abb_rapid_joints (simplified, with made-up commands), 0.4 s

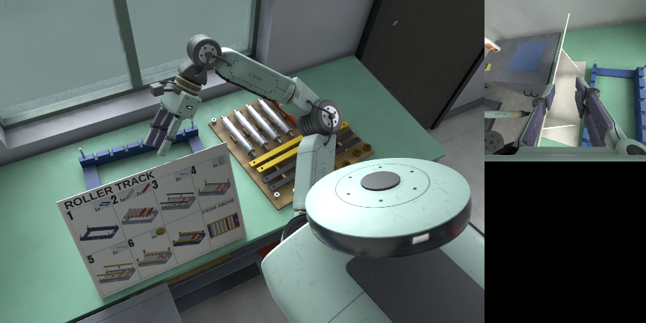R joints 50 111 -56 91 -32 89 -19, 613 162 292, -19 68 -71, 96 -2 -27, 36. Torso joints 604. Base. Camera 34 403 1083, 44 -39 -81, -60 -79 5
MoveAbsJ [49.9,110.9,-56.0,91.3,-31.8,88.9,-19.0], v10, fine, tool0;
g_MoveTo 35.8;
Set_torso [604.2];
Set_base [0.0,0.0,0.0];

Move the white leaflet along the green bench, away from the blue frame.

MoveAbsJ [52.5,110.2,-56.8,96.2,-27.3,81.4,-7.2], v60, fine, tool0;
Set_base [-0.3,-0.2,0.0];
